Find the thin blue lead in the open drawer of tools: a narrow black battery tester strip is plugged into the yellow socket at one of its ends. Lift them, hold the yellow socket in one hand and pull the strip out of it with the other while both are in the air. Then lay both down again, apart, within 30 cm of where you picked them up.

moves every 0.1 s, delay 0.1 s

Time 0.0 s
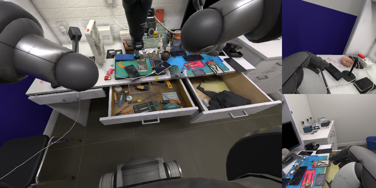C556 R557545339506562578600497495081t513490603i518589604m503590605r489590602l476588586e595482289 L441554322491557581599500512081t513510603i518411604m503411605r489410602l476412586e407487280

hold
Rm500499500
Ri498500500m500484499r500491501l500498501
Ri496500500m500463488r500464495l502480506
Ri496500500m501453468r502447473l505455497
Ri497500500m502466463r502458456l506449473
Rr502481463l503469461
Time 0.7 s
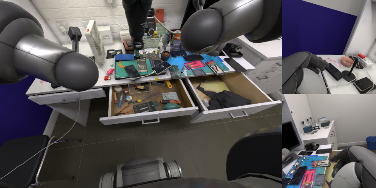C556 R557545339506562578600497495064t513490603i514589604m504544583r490542586l480552589e595482289 L441554322491557581599500512081t513510603i518411604m503411605r489410602l476412586e407487280

Rl501491471
Rm500499495l500500487
Rm500500496r500501496l501500495
hold
Rr500500498 Li501500500r500509501l500502501
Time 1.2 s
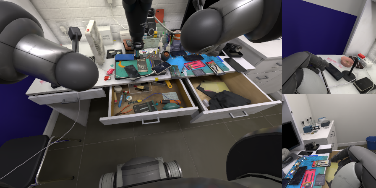C556 R557545339506562578600497495061t513489603i513589604m505537563r491534557l482532551e595482289 L441554322491557581599500512081t513510603i518411604m503411605r489410602l476412586e407487280

Lm501500500r500536496l502520506
Li502500500m502500500r502553473l505545497
Lr502543457l506551473
Lr502519463l503531461
Ll501509471
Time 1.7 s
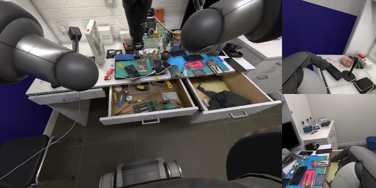C556 R557545339506562578600497495061t513489603i513589604m505537563r492533556l482532550e595482289 L441554322491557581599500512081t513510603i520411604m505411605r491467564l482468564e407487280

Ll500500487
Lr500499496l501500495
hold
L501501501501500499500r500500498
L503503501502500496500r500500499
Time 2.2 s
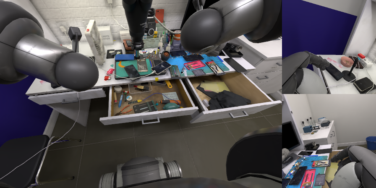C556 R557545339506562578600497495061t513489603i513589604m505537563r492533556l482532550e595482289 L441554322491557582599499512081t513511603i520411604m505411605r491466556l482467550e407487280

L506505502504500494500
L508507503506500492500
L510508504507500489500
L512510504508499486500
L514512504509498484500e496520508
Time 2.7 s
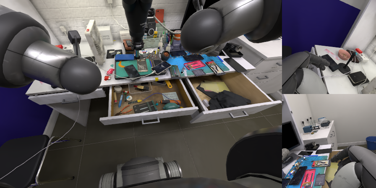C556 R557545339506562578600497495061t513489603i513589604m505537563r492533556l482532550e595482289 L446558324500548588597480511081t513511603i520411604m505411605r491466556l482468550e406493283

L516513504510498481500e495523508
L517514504511497478500e496524508
L518515503511496476500e495527507
L520515502511495473500
L520515501511494470500
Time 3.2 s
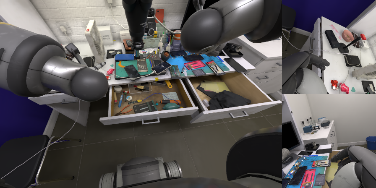C556 R557545339506562578600497495061t513489603i513589604m505537563r492533556l482532550e595482289 L455564326509530595582444510081t513511603i520411604m505411605r491466556l482468550e404504287

L520516501511492468500
L520517500511490466500
L520517498510489463500
L519516497509488461500
L518517497508486460500
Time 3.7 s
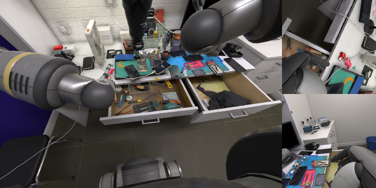C556 R557545339506562578600497495061t513489603i513589604m505537563r492533556l482532550e595482290 L466572326502507600531405506081t513511603i520411604m505411605r491466556l482468550e402522289

L517517496506485459500
L516517495505484457500
L514516494505482456500
L513515494504481456500
L512515494502481456500
